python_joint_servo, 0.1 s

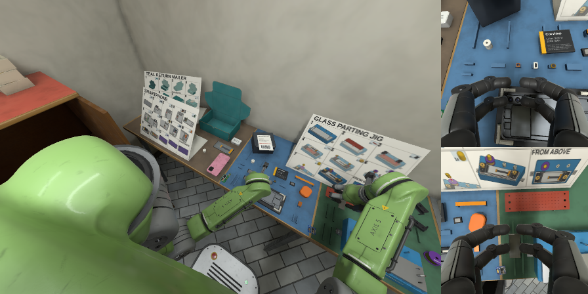R joints 7 -26 94 46 143 114 -134, 552 -254 110, 34 -3 -94, -1 -100 3, 8, tips 18 -14 129, 18 10 128, -18 15 131, -18 -15 131. L joints -27 -36 61 84 9 -95 145, 496 77 30, 58 8 -81, 3 -100 -8, 11, tips 18 14 129, 18 -13 128, -18 -18 131, -18 18 131. Torso joints 709. Base. Camera 97 42 700, 54 35 -76, 54 -84 0
right.servo_j([0.123, -0.462, 1.638, 0.796, 2.496, 1.988, -2.338])
right.gripper.move(0.008)
right.move_thumb(0.018, -0.014, 0.129)
right.move_index(0.018, 0.010, 0.128)
right.move_middle(-0.018, 0.015, 0.131)
right.move_ring(-0.018, -0.015, 0.131)
left.servo_j([-0.478, -0.625, 1.056, 1.474, 0.152, -1.661, 2.525])
left.gripper.move(0.011)
left.move_thumb(0.018, 0.014, 0.129)
left.move_index(0.018, -0.013, 0.128)
left.move_middle(-0.018, -0.018, 0.131)
left.move_ring(-0.018, 0.018, 0.131)
torso.move(0.709)
base.move(0.000, 0.000, 0.000)

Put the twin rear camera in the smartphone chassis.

right.gripper.move(0.007)
right.move_thumb(0.018, -0.013, 0.129)
right.move_index(0.018, 0.010, 0.129)
right.move_middle(-0.018, 0.010, 0.128)
right.move_ring(-0.018, -0.010, 0.128)
left.servo_j([-0.481, -0.624, 1.053, 1.472, 0.149, -1.657, 2.527])
left.move_middle(-0.018, -0.013, 0.128)
left.move_ring(-0.018, 0.012, 0.128)
